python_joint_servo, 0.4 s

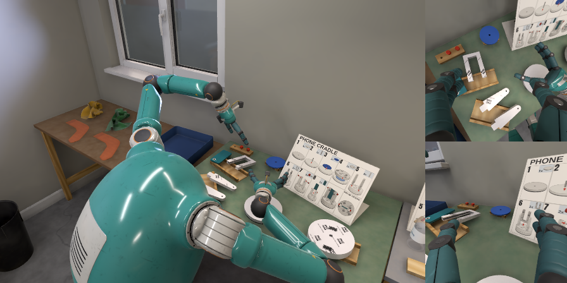R joints 72 52 -63 129 160 50 -12, 526 29 99, 76 63 -12, 64 -77 1, 126, tips 0 -75 146, 12 74 147, -12 74 147. L joints 138 91 -81 129 -83 74 -33, 487 183 232, 42 -18 -89, -25 -96 8, 118, tips 0 69 145, 12 -66 147, -12 -66 147. Torso joints 327. Base. Camera -197 -643 855, 47 71 -52, 83 -56 -2
right.servo_j([1.262, 0.913, -1.108, 2.253, 2.791, 0.864, -0.201])
right.gripper.move(0.126)
right.move_thumb(0.000, -0.075, 0.146)
right.move_index(0.012, 0.074, 0.147)
right.move_middle(-0.012, 0.074, 0.147)
left.servo_j([2.408, 1.580, -1.419, 2.248, -1.455, 1.286, -0.569])
left.gripper.move(0.118)
left.move_thumb(0.000, 0.069, 0.145)
left.move_index(0.012, -0.066, 0.147)
left.move_middle(-0.012, -0.066, 0.147)
torso.move(0.327)
base.move(0.000, 0.000, 0.000)

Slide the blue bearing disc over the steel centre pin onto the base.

right.servo_j([1.267, 0.915, -1.107, 2.257, 2.796, 0.868, -0.203])
left.servo_j([2.381, 1.620, -1.523, 2.163, -1.569, 1.178, -0.373])
left.gripper.move(0.117)
left.move_thumb(0.000, 0.069, 0.146)
left.move_index(0.012, -0.067, 0.147)
torso.move(0.325)
